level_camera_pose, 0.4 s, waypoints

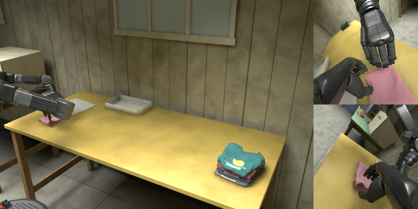R -732 828 1767, 3 99 17, -63 -11 77, 43, tips 15 18 124, 21 75 125, 4 75 125, -13 76 122, -27 78 109. L -706 833 1863, -6 99 -10, -83 0 56, 46, tips 15 -16 124, 21 -77 125, 4 -78 125, -13 -78 122, -27 -80 110. Base. Camera 905, -1 39 92, 100 2 0
R317707692503599517437489577043t500500500i500500500m500500500r500500500l500500500 L324708716494599490417500556046t500500500i500500500m500500500r500500500l500500500 B500500500

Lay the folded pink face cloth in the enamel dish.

R330699680500599516480485597043m500501500 L312707720511599487421516559046r500501500l499501499
